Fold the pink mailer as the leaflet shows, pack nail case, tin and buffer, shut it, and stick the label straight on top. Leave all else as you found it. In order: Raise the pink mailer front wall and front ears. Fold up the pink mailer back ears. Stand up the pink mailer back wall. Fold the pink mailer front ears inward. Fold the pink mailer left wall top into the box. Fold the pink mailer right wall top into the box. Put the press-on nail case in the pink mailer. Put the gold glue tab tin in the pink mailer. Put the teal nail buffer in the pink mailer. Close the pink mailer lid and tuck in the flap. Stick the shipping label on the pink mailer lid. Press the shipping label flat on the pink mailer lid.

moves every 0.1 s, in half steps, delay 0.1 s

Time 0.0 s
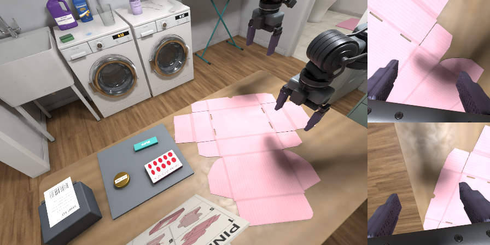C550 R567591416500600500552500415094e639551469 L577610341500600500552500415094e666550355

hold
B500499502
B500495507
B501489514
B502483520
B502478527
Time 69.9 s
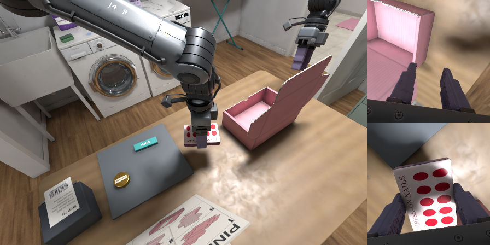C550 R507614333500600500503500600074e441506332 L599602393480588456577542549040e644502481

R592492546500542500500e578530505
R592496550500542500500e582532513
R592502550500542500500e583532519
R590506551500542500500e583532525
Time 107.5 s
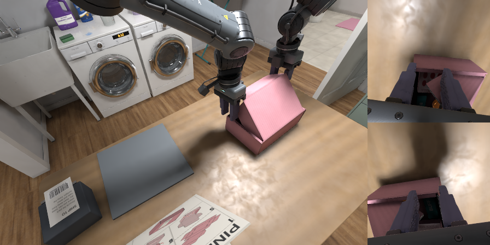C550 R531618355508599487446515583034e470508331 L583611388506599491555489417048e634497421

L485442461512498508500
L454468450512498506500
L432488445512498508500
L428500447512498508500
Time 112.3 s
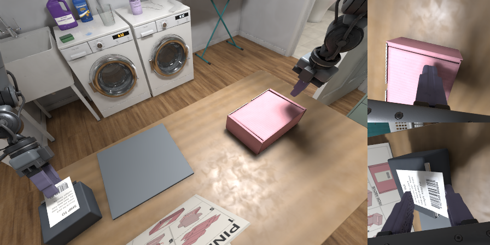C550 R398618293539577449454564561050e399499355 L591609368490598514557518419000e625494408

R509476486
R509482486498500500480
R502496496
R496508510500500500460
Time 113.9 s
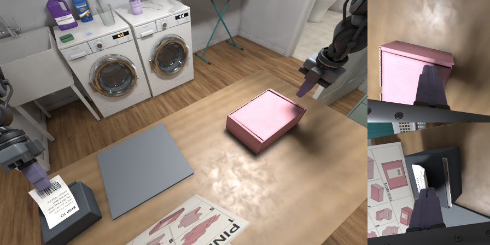C550 R399607291538577448454564561000e394486356 L593610367490598514556517419000e625494409

R542420512
R567446529
R591478537
R603498540500500498500
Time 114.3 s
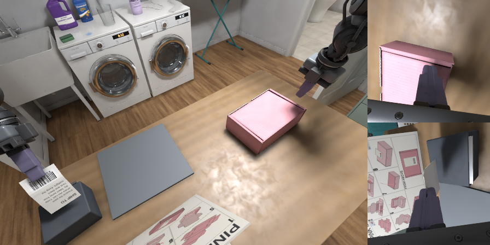C550 R409592293538577448454564561000e386471364 L593610367490598514556517419000e625494409

R598502542
R598504542
R598504542
R599504540500502500500
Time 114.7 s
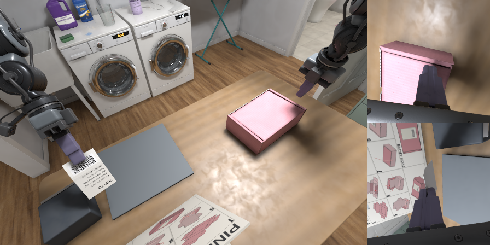C550 R432592302538577448454564561000e386470364 L593610367490598514557517419000e625494409

R597504540
R598504542
R598504542
R598504542
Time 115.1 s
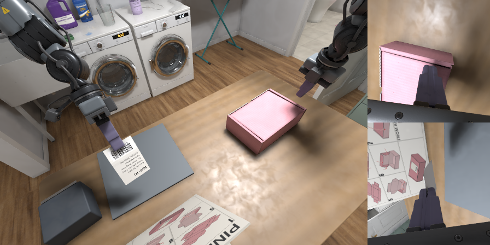C550 R454593311538577448454564562000e389475360 L593610367490598514557517419000e625494409

R598504542e536540459
R599502540500502498500
R599500538
R596506544
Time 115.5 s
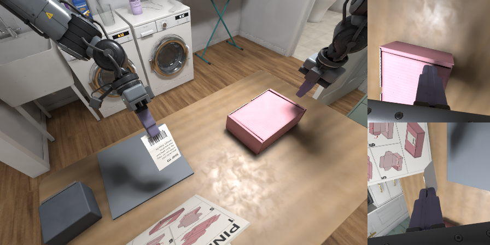C550 R477593320538576448455565562000e396484352 L593610367490598514557517419000e625494409

R598504542
R599504540
R598504542
R598502542500502500500e581558471
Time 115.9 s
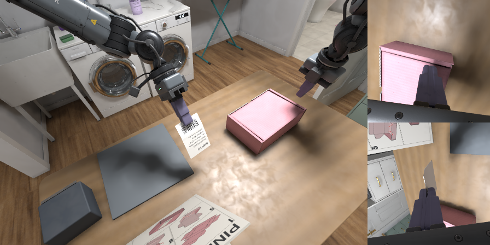C550 R498594330538576448455565562000e409497344 L593610367490598514557517419000e625494409

R598502542e587554473
R598504542e589554481
R598504542e586554491
R598502542e586554501
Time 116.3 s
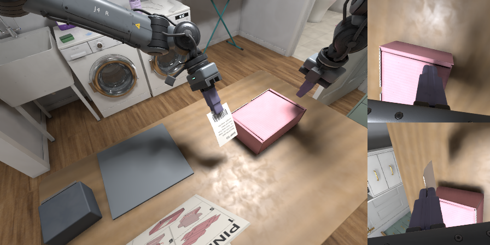C550 R521595339537576447456565562000e428510339 L593610367490598514557517419000e625494409

R598502542e584552509
R598504542e583550517
R598504542502502500500e583548525
R598504542e583546531
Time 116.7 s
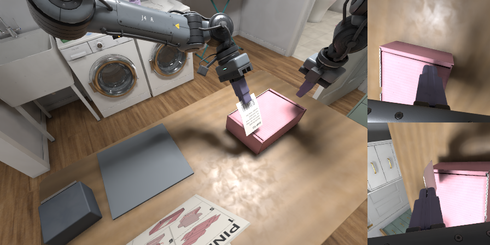C550 R543595348537576447456565562000e448522340 L593610367490598514557517419000e625494409

R591502537500500500500e577540535
R553500524
R516500509
hold
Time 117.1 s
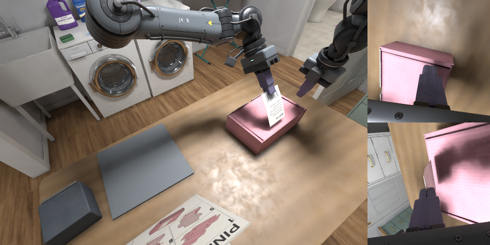C550 R561596356537577447456564563000e463530347 L593610367490598514557517419000e625494409

hold
R500514498 L481502485
R500526498 L459502470
R494530504 L451502466
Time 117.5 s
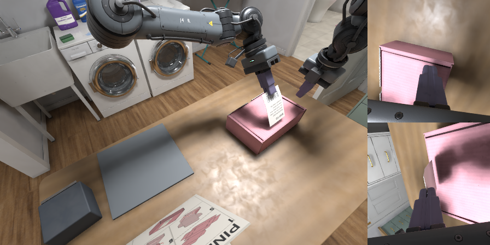C550 R561597356537577447456564563000e463530347 L592610366490598514557517419000e624495407

R491528514 L455504466
R485534521 L455504468e455504466
R481542525 L453502468
R481544525 L455502466
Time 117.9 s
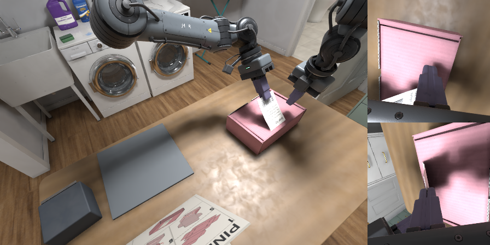C550 R559604358537577447456564563000e465531348 L581611358490598514556518419000e614497400

R485542521 L453504466
R489538516 L453510468
R494532510 L457518472
R496524506 L469532485
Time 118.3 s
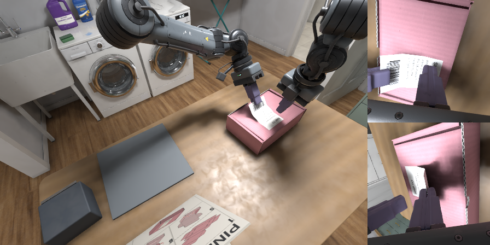C550 R556614363537577447456564563000e468532350 L571612351490598514557518419000e603499395

R496516504 L480544495
L492536502
R500506502 L498522502
L500512502
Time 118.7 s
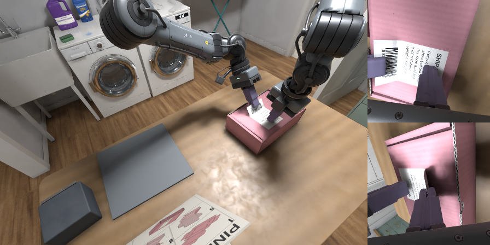C550 R555617364537576447456565562000e469533351 L565620349490598515556518419000e593505393

R500504502502500500514 L498508502
hold
hold
hold
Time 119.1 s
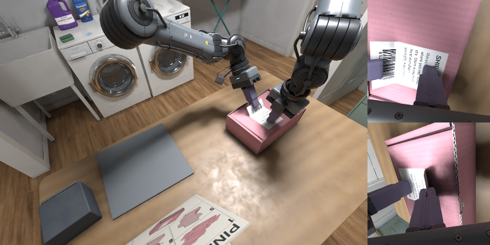C550 R555617364537576447456565562000e469533351 L566621349490598514557517419000e592506394

hold
hold
R500500502
R494496510
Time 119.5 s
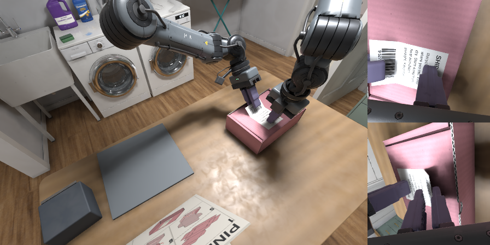C550 R555617364537577447456564563014e469534351 L566621349490598514557517419000e592506394

R487490520
R479488531
R469486535
R454470512500508502500
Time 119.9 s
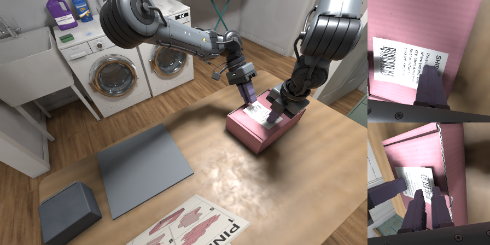C550 R552615369537577448456564563014e470532350 L566621349490598514557517419000e592506394

R439456484500516502540
R436460458500518500540
R438472442500518500540
R440480434500518500540
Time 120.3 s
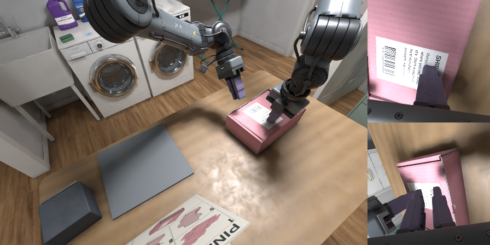C550 R539607364531577444463564568024e469525343 L566621349490598514557517419000e592506394

R445486430498518500529
R447488428498518500500
R447490428500518500500
R445490428500518502500
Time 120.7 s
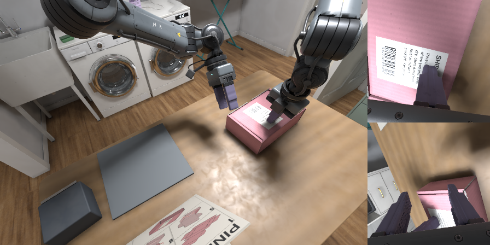C550 R527604348523577440473564572060e455520338 L566621349490598514557517419000e592506394

R449490432500516500500
R468494459500510500500
R488498488
hold
